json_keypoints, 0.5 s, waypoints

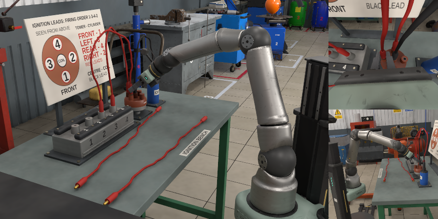R 282 -599 948, 55 -54 -64, -70 -71 0, 15. Base. Camera 832 754 1397, -43 -83 -35, -89 46 0
{"arm": {"points": [217.0, -534.9, 1025.3, 294.8, -586.7, 948.0, 270.0, -611.9, 948.1]}, "base": [0.0, 0.0, 0.000]}

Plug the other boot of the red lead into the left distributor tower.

{"arm": {"points": [217.0, -535.6, 1016.3, 289.3, -592.2, 938.5, 275.2, -606.6, 938.4]}, "base": [-0.1, -0.1, 0.000]}
